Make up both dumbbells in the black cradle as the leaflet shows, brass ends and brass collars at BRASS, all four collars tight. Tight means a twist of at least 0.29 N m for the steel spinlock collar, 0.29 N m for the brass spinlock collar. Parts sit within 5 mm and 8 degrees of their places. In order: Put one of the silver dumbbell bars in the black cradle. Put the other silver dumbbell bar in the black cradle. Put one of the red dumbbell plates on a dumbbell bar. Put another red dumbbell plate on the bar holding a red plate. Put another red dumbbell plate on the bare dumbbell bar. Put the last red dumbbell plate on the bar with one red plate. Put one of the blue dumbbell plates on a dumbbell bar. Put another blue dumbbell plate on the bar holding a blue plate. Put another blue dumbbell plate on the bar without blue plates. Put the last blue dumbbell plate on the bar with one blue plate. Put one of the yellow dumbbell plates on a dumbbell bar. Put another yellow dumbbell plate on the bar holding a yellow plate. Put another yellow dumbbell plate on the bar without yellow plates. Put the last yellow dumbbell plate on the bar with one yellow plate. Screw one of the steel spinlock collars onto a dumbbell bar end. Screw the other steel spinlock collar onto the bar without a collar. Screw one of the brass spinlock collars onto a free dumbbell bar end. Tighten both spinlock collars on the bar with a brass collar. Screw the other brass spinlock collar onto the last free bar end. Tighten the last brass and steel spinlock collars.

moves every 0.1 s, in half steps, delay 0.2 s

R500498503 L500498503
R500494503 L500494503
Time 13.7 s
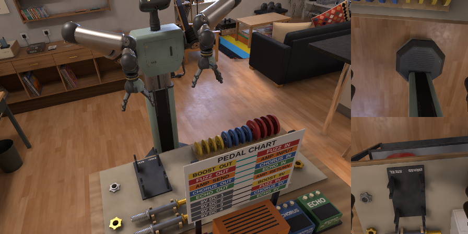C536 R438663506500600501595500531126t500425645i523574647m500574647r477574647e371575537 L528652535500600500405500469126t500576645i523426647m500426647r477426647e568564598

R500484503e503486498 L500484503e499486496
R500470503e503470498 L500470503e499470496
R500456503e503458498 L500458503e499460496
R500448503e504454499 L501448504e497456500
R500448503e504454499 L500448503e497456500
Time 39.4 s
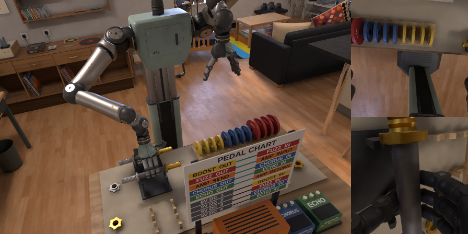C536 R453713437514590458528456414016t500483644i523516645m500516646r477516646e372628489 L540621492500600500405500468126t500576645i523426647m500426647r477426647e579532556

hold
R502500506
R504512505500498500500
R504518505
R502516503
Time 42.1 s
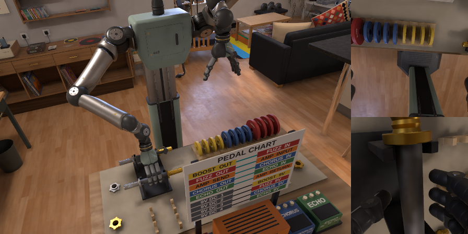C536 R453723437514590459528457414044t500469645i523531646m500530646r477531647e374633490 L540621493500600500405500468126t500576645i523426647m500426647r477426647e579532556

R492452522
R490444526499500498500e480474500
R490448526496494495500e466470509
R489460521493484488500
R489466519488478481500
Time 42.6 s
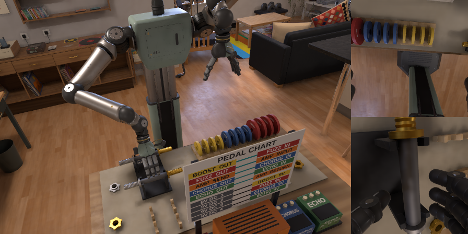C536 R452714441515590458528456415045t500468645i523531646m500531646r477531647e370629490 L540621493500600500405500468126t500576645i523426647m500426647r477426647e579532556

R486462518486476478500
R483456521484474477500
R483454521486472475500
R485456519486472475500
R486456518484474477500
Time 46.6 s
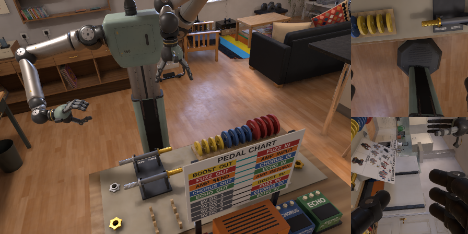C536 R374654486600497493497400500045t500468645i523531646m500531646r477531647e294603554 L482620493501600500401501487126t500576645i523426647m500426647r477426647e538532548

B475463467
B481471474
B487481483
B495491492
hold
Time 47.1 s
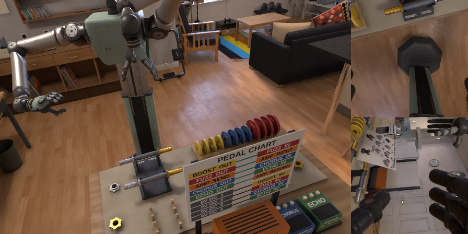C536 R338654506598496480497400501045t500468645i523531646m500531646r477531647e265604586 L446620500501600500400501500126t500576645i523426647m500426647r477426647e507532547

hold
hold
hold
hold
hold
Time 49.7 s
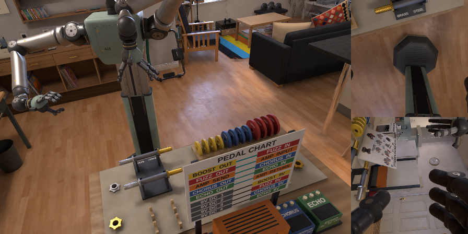C536 R337654507598497480497400500045t500468645i523531646m500531646r477531647e263604590 L442623500497600501400497500126t500576645i523398629m500426647r477398629e504534545

L462518507504496518500e516534478
L457518510503496520500e517540477
L453516511503494520500e519544475
L450512511503490523500e519548475
L447510511505488526500e522554476
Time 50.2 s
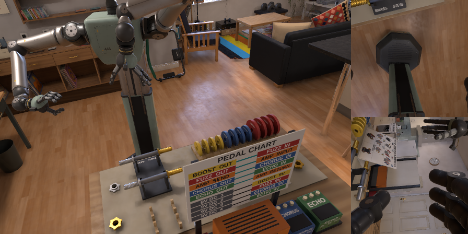C536 R337654507598497480497400500045t500468645i523531646m500531646r477531647e263604590 L431628501483598503402483497126t500576645i523398629m500426647r477398629e507543539

L447508511506488528500e523558477
L445504510509486531500e524562479
L446496509510482533500e526566482
L449490506511480534500e527570486
L452486504513478536500e528574491
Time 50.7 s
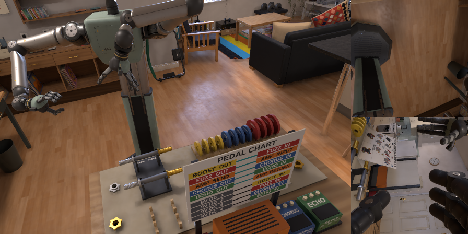C536 R337654507598497480497400501045t500468645i523531646m500531646r477531647e263604590 L415630503460591505409461484126t500576645i523398629m500426647r477398629e513557533

L456480502515474536500e529576495
L462474497517470538500e531578501
L473468491517468538500e532576508
L481464485519468538500e533574513
L490462480522466538500e529576518
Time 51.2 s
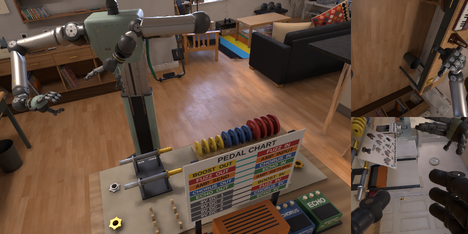C536 R337654507598497480497400500045t500468645i523531646m500531646r477531647e263604590 L402626503432573502432439459126t500576645i523398629m500426647r477398629e521576531

L499460473523464540500e533578523
L510460467525462539500e531572529
L519462462524460537500e527568532
L525462458523460536500e523568533
L530466457520460535500e517562532
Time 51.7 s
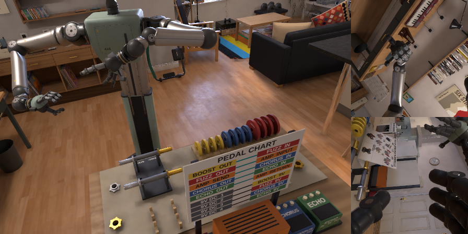C536 R337654507598497480497400500045t500468645i523531646m500531646r477531647e263604590 L399615495412546488475434430126t500576645i523398629m500426647r477398629e529596537

L533470451520458535500e515560532
L534476449521456534500e505562526
L532482447520456532500e495566519
L533490444520454532500e485570514
L539496442521452534500e480574513
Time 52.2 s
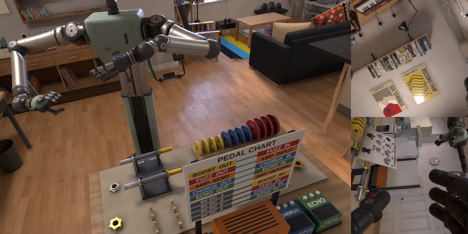C536 R337654507598497480497400501045t500468645i523531646m500531646r477531647e263604590 L406607481411523460525449417126t500576645i523398629m500426647r477398629e534612545

L545506444525450536500e474578515
L548520448532450538500e468582517
L545540450540452545500e456588519
L539564452546454553500e446596522
L531588458553454558500e434598526
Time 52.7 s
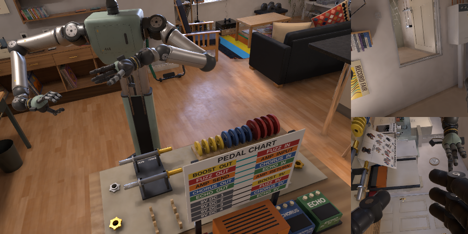C536 R337654507598497480497400500045t500468645i523531646m500531646r477531647e263604590 L416607466429511430567479429126t500576645i523398629m500426647r477398629e528632549

L528604468557454557500e426596532
L528616481559454556500e424590542
L532624493557452554500e424582549
L545624503556446553500e425574553
L565610512552440548500e429564555
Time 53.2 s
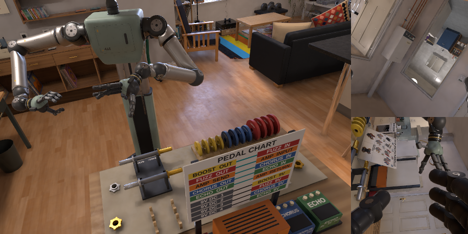C536 R337654506598497480497400501045t500468645i523531646m500531646r477531647e263604590 L426629455457522412585544470126t500576645i523398629m500426647r477398629e512657558

L586592519547438544500e436550555
L599574527541438536500e447536546
L605558535536440530500e460526536
L600548541534444527500e468518530
L591544548530450525500e477512526
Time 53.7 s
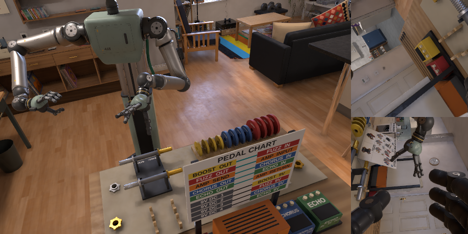C536 R337654507598497480497400501045t500468645i523531646m500531646r477531647e263604589 L447661458492554416548576544126t500576645i523398629m500426647r477398629e494673574

L579544553528454524500e486508521
L572540553528458519500e489506519
L557538554525464519500e484506518
L546534553522468516500e488506517
L536530546518474514500
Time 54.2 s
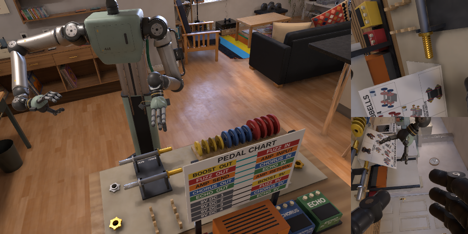C536 R337654507598497480497400501045t500468645i523531646m500531646r477531647e263604589 L471675472511576436502564577126t500576645i523398629m500426647r477398629e485677583

L528522539516478511500
L521518534512484509500
L517512525509488505500
L511508517505492504500
hold
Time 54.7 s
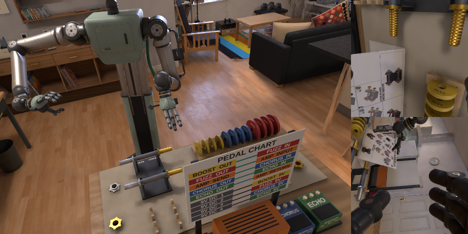C536 R337654507598497480497400501045t500468645i523531646m500531646r477531647e263604589 L480683484514587452476550583126t500576645i523398629m500426647r477398629e481679588

hold
hold
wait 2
L502498503
L504498505501500502500
hold
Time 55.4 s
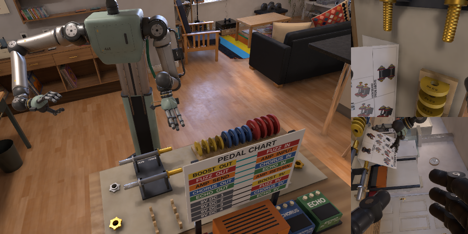C536 R337654507598497480497400501045t500468645i523531646m500531646r477531647e263604589 L481684486515588455473547584126t500576645i523398629m500426647r477398629e481679589

L501500502500500500500
hold
L504500502
L520502510
L542506518
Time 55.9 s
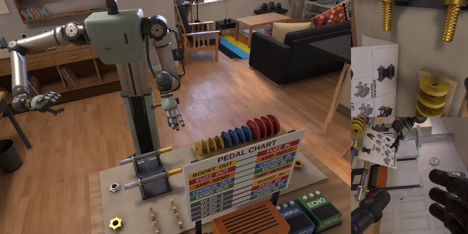C536 R337654507598497480497400501045t500468645i523531646m500531646r477531647e263604589 L481684486515588455473547584126t500576645i523398629m500426647r477398629e481679589

L566512527
L587516534
L596520539
L602520540
L606522542502498499500
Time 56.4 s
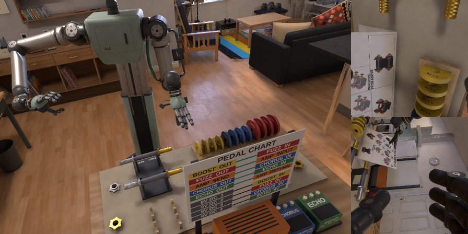C536 R337654507598497480497400501045t500468645i523531646m500531646r477531647e263604589 L494686491514588455473547584126t500576645i523398629m500426647r477398629e472680593

L605522540
L608520541
L606520539500500497500
L606520542
L603520541
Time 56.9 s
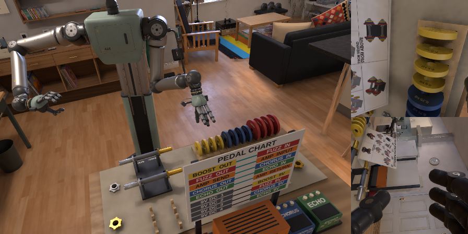C536 R337654507598497480497400500045t500468645i523531646m500531646r477531647e263604589 L518692500513589456472546584126t500576645i523398629m500426647r477398629e455679584

L606520542502498499500
L605520540
L608518541
L605518540502500499500
L605520540
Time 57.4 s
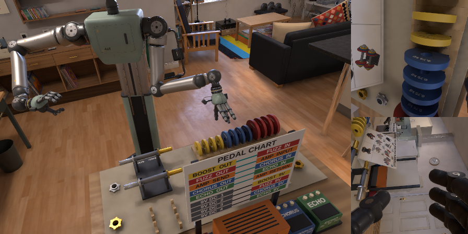C536 R337654507598497480497400501045t500468645i523531646m500531646r477531647e263604589 L548698512514589456472546584126t500576645i523398629m500426647r477398629e460675566

L604522543
L600520541
L599518540502498499500
L583516535
L564512527
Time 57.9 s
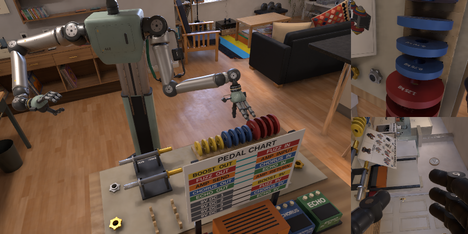C536 R337654507598497480497400501045t500468645i523531646m500531646r477531647e263604589 L576704523514589456473546584126t500576645i523398629m500426647r477398629e480670558

L535506516
hold
hold
hold
hold
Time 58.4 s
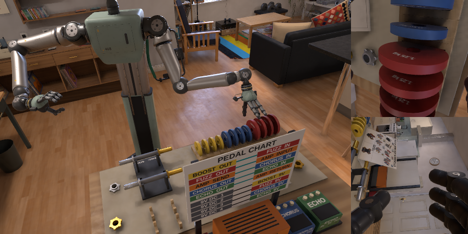C536 R337653507598497480497400501045t500468645i523531646m500531646r477531647e263604589 L590707528514589457472545585126t500576645i523398629m500426647r477398629e493667559

hold
hold
hold
hold
L501514494504500502500
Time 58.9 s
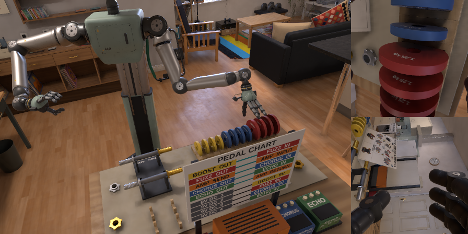C536 R337654507598497480497400501045t500468645i523531646m500531646r477531647e263604589 L590707528514589457472545585126t500576645i523398629m500426647r477398629e493667559

L503532488507500502500
L506546482510500503500
L507550479508500504500
L507550479
L506548482502500499500
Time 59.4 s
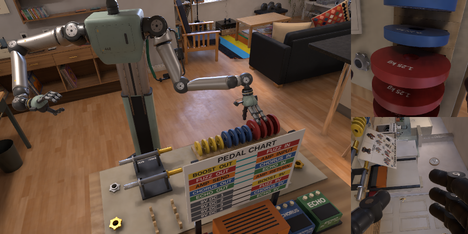C536 R337654507598497480497400501045t500468645i523531646m500531646r477531647e263604589 L591714525512592462471540587126t500576645i523398629m500426647r477398629e494668561

L506540485
L504530489
L501516494
L500506500
hold
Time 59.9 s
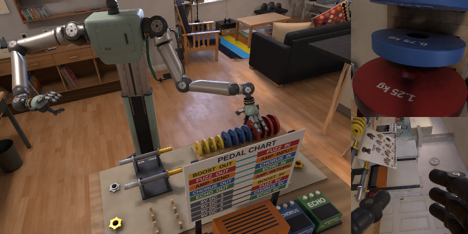C536 R337654507598497480497400501045t500468645i523531646m500531646r477531647e263604589 L592725521512592463471539588126t500576645i523398629m500426647r477398629e497667562

hold
Lt500498500m500502500
L500500500t500495500m500505500
L500502500t500492500m500508500
Lt500490500m500510500
L501500502t500498500
L503500500t500494502i500501501m500511503r500501501
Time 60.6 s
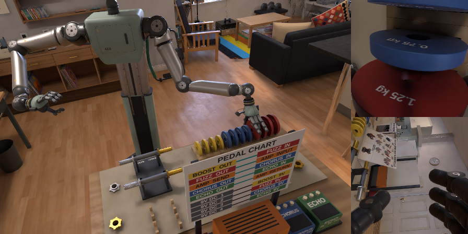C536 R337654507598497480497400501045t500468645i523531646m500531646r477531647e263604589 L592726520512592463471539588122t500571645i523398629m500431647r477398629e497667562

Lt500483505i500504503m500528505r500504503
L501500502t500470505i500507506m500543502r500507506
L500502500t500470505i500506505m500543501r500506505
L500500500t500469503i500506505m500545499r500506505
L501484502i500506505r500506505
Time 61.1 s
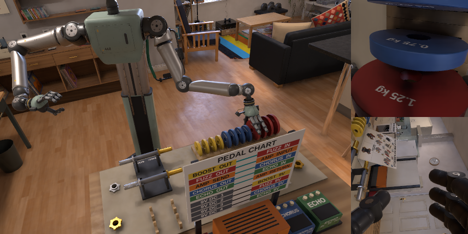C536 R337654507598497480497400501045t500468645i523531646m500531646r477531647e263604589 L592726520512592463471539588116t500569645i523401633m500435647r477401633e497667562

L501464502i500506504r500506504
L502438503
L499418506i500504502r500504502
L495392506i500505503r500505503
L487380503i500506503r500506503
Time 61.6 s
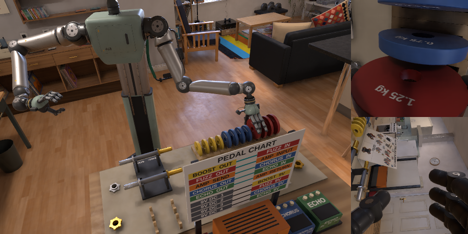C536 R338653506598497480497400500045t500468645i523531646m500531646r477531647e263604589 L593722520512592463471538588115t500568645i523410639m500436647r477410639e497667562

L461396492
L430426481501500502500i500504502r500504502
L407460471i500504502r500505502
L397480469501500502500
L390492469
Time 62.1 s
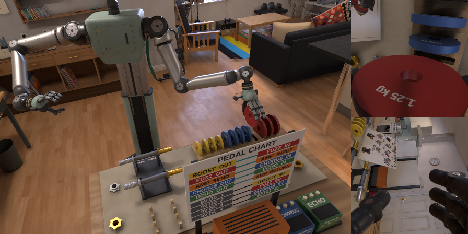C536 R338653507598497480497400501045t500468645i523531646m500531646r477531647e263604590 L587699519512592464471538588115t500569645i523417643m500436648r477417643e493668562

L391492471503502500500i500503501m500542499r500502501
L394492471
L395494470501500502500
L394494468502500503500
L394494468
